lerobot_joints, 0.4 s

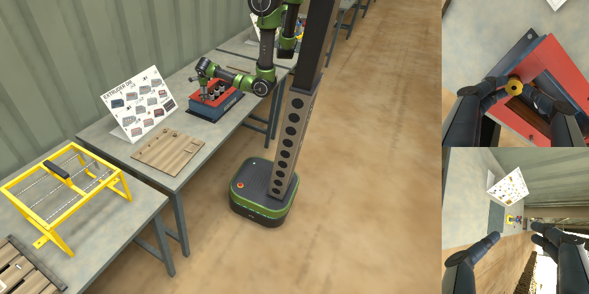R joints 68 -5 135 0 -100 0, 262 -664 1245, 35 -87 -34, 13 -32 94, 50, tips 0 -34 145, 12 33 147, -12 33 146. L joints 0 -12 110 33 -73 123, 433 164 988, 2 0 -100, 59 -81 1, 21, tips 0 19 145, 12 -19 146, -12 -19 146. Torso joints 833. Base. Camera -313 1323 1846, 34 -64 -68, -88 -48 1
{"right_j1.pos": 67.7, "right_j2.pos": -4.8, "right_j3.pos": 134.8, "right_j4.pos": -0.1, "right_j5.pos": -100.1, "right_j6.pos": 0.1, "right_grip.pos": 40, "right_thumb_x.pos": 0.0, "right_thumb_y.pos": -34.0, "right_thumb_z.pos": 145.0, "right_index_x.pos": 11.5, "right_index_y.pos": 33.2, "right_index_z.pos": 146.7, "right_middle_x.pos": -11.5, "right_middle_y.pos": 33.4, "right_middle_z.pos": 146.5, "left_j1.pos": 0.0, "left_j2.pos": -11.7, "left_j3.pos": 109.8, "left_j4.pos": 32.6, "left_j5.pos": -73.4, "left_j6.pos": 123.2, "left_grip.pos": 17, "left_thumb_x.pos": 0.0, "left_thumb_y.pos": 19.2, "left_thumb_z.pos": 144.6, "left_index_x.pos": 11.5, "left_index_y.pos": -19.1, "left_index_z.pos": 146.0, "left_middle_x.pos": -11.5, "left_middle_y.pos": -18.5, "left_middle_z.pos": 146.1, "t1.pos": 833.2, "forward.pos": 0.0, "left.pos": 0.0, "turn_left.pos": 0.0}

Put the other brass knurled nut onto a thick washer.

{"right_j1.pos": 67.8, "right_j2.pos": -4.9, "right_j3.pos": 134.8, "right_j4.pos": -0.1, "right_j5.pos": -100.0, "right_j6.pos": 0.1, "right_grip.pos": 40, "right_thumb_x.pos": 0.0, "right_thumb_y.pos": -34.2, "right_thumb_z.pos": 145.0, "right_index_x.pos": 11.5, "right_index_y.pos": 33.1, "right_index_z.pos": 146.8, "right_middle_x.pos": -11.5, "right_middle_y.pos": 33.1, "right_middle_z.pos": 146.6, "left_j1.pos": -0.1, "left_j2.pos": -11.8, "left_j3.pos": 108.4, "left_j4.pos": 32.9, "left_j5.pos": -72.1, "left_j6.pos": 122.3, "left_grip.pos": 5, "left_thumb_x.pos": 0.0, "left_thumb_y.pos": 9.6, "left_thumb_z.pos": 141.6, "left_index_x.pos": 11.5, "left_index_y.pos": -9.8, "left_index_z.pos": 143.1, "left_middle_x.pos": -11.5, "left_middle_y.pos": -11.0, "left_middle_z.pos": 143.7, "t1.pos": 833.2, "forward.pos": 0.0, "left.pos": 0.0, "turn_left.pos": 0.0}
